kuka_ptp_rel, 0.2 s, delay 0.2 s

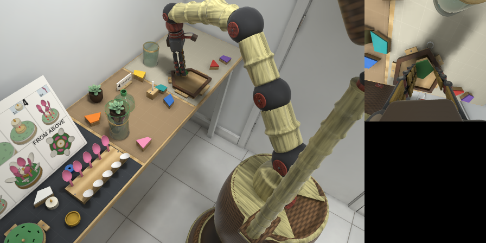R joints 7 47 -6 77 -10 72 -41, 704 -128 60, -19 -15 -97, 62 -79 0, 50. Torso joints 63. Camera -65 672 950, 44 -49 -76, -66 -75 10

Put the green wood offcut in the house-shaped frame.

PTP_REL {A1 -0.03, A2 0.33, A3 0.24, A4 -0.07, A5 0.01, A6 -0.42, A7 0.36}
GRIP(41.6)
